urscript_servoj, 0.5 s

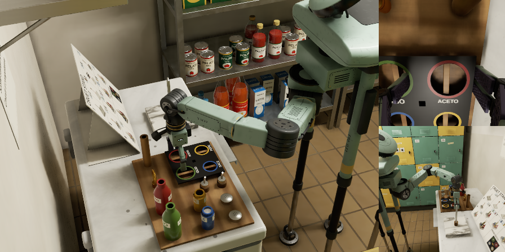R joints -54 106 87 109 74 88 -55, 691 -17 31, 0 0 -100, 0 -100 0, 98. Torso joints 610. Camera 982 1162 1181, -21 -74 -64, -95 31 -4
servoj([-0.9422, 1.8474, 1.5118, 1.8982, 1.2851, 1.5368, -0.9590])
rq_move(46)
set_torso([0.610])

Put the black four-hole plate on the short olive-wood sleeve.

servoj([-0.9328, 1.8770, 1.4750, 1.8789, 1.2463, 1.5659, -0.9601])
rq_move(72)
